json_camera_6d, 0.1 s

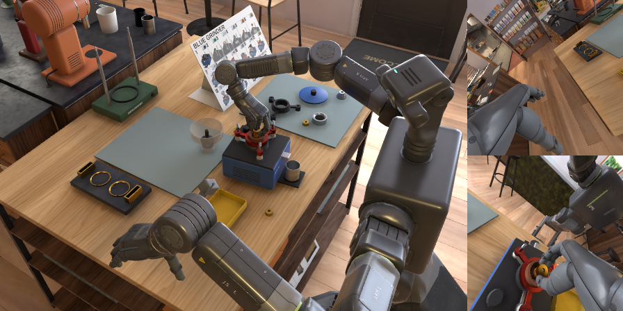R 77 -87 1506, 2 73 68, 84 35 -41, 20, tips 16 29 124, 24 64 125, 6 64 124, -10 43 56, -22 42 51. L -153 205 865, 2 73 68, 90 29 -34, 96, tips 15 12 123, 21 -106 124, 4 -106 125, -13 -107 122, -28 -104 102. Base. Camera 1142, -2 -73 -68
{"right": {"position": [0.077, -0.087, 1.506], "rotation": [0.540, -0.580, 0.610, 0.841, 0.354, -0.408], "gripper": 0.020, "thumb": [0.016, 0.029, 0.124], "index": [0.024, 0.064, 0.125], "middle": [0.006, 0.064, 0.124], "ring": [-0.010, 0.043, 0.056], "little": [-0.022, 0.042, 0.051]}, "left": {"position": [-0.153, 0.205, 0.865], "rotation": [0.442, -0.616, 0.652, 0.897, 0.286, -0.338], "gripper": 0.096, "thumb": [0.015, 0.012, 0.123], "index": [0.021, -0.106, 0.124], "middle": [0.004, -0.106, 0.125], "ring": [-0.013, -0.107, 0.122], "little": [-0.028, -0.104, 0.102]}, "base": [0.000, 0.000, 0.000]}

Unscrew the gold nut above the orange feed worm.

{"right": {"position": [0.077, -0.088, 1.507], "rotation": [0.888, -0.327, 0.322, 0.458, 0.597, -0.658], "gripper": 0.023, "thumb": [0.016, 0.028, 0.124], "index": [0.024, 0.065, 0.125], "middle": [0.006, 0.065, 0.124], "ring": [-0.010, 0.044, 0.055], "little": [-0.022, 0.042, 0.051]}, "left": {"position": [-0.153, 0.205, 0.865], "rotation": [0.442, -0.616, 0.653, 0.897, 0.286, -0.337], "gripper": 0.096, "thumb": [0.015, 0.012, 0.123], "index": [0.021, -0.106, 0.124], "middle": [0.004, -0.106, 0.125], "ring": [-0.013, -0.107, 0.122], "little": [-0.028, -0.104, 0.102]}, "base": [0.000, 0.000, 0.000]}
